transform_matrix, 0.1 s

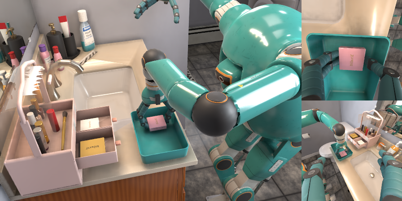R 372 -160 312, 49 73 -49, 85 -51 9, 126, tips 0 -75 146, 12 74 147, -12 74 147. L 436 77 30, 1 -1 -100, -100 1 -1, 56, tips 0 36 145, 12 -36 146, -12 -36 146. Camera 573 783 642, -14 -80 -59, -98 20 -5
right matrix: 0.185 0.854 0.486 0.372 0.458 -0.512 0.726 -0.160 0.869 0.089 -0.486 0.312; gripper: 0.126; thumb: 0.000 -0.075 0.146; index: 0.012 0.074 0.147; middle: -0.012 0.074 0.147
left matrix: -0.008 -1.000 0.006 0.436 -1.000 0.008 -0.007 0.077 0.007 -0.007 -1.000 0.030; gripper: 0.056; thumb: 0.000 0.036 0.145; index: 0.012 -0.036 0.146; middle: -0.012 -0.036 0.146

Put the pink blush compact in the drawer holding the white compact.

right matrix: 0.184 0.854 0.486 0.371 0.458 -0.512 0.726 -0.160 0.869 0.089 -0.486 0.313
left matrix: 0.067 -0.997 0.038 0.438 -0.998 -0.067 -0.014 0.077 0.017 -0.036 -0.999 0.062; gripper: 0.041; thumb: 0.000 0.027 0.144; index: 0.012 -0.030 0.146; middle: -0.012 -0.029 0.145
